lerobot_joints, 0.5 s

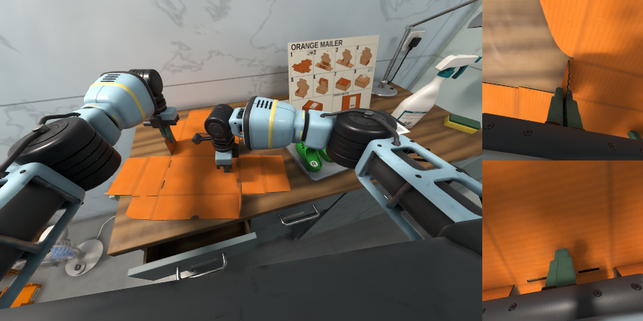R joints 106 9 -94 76 83 -83 -17, 533 -8 15, 1 0 -100, 100 -10 1, 0. L joints 109 2 -80 14 81 -93 5, 673 200 60, -10 -1 -99, -11 -99 2, 3. Torso joints 430. Base. Head -8 50. Camera 176 -11 482, 64 -9 -77, -14 -99 0
{"right_j1.pos": 106.0, "right_j2.pos": 9.2, "right_j3.pos": -93.5, "right_j4.pos": 75.5, "right_j5.pos": 83.1, "right_j6.pos": -83.4, "right_j7.pos": -17.3, "right_grip.pos": 0, "left_j1.pos": 109.0, "left_j2.pos": 2.2, "left_j3.pos": -80.5, "left_j4.pos": 14.2, "left_j5.pos": 81.3, "left_j6.pos": -93.2, "left_j7.pos": 5.1, "left_grip.pos": 2, "t1.pos": 429.6, "forward.pos": 0.0, "left.pos": 0.0, "turn_left.pos": 0.0, "pan.pos": -7.9, "tilt.pos": 50.0}

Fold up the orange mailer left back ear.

{"right_j1.pos": 105.7, "right_j2.pos": 9.1, "right_j3.pos": -93.8, "right_j4.pos": 75.3, "right_j5.pos": 82.9, "right_j6.pos": -83.3, "right_j7.pos": -17.4, "right_grip.pos": 0, "left_j1.pos": 108.2, "left_j2.pos": 17.0, "left_j3.pos": -82.7, "left_j4.pos": 45.0, "left_j5.pos": 82.5, "left_j6.pos": -89.6, "left_j7.pos": 21.0, "left_grip.pos": 1, "t1.pos": 428.4, "forward.pos": 0.0, "left.pos": -0.2, "turn_left.pos": 0.0, "pan.pos": -7.9, "tilt.pos": 50.0}
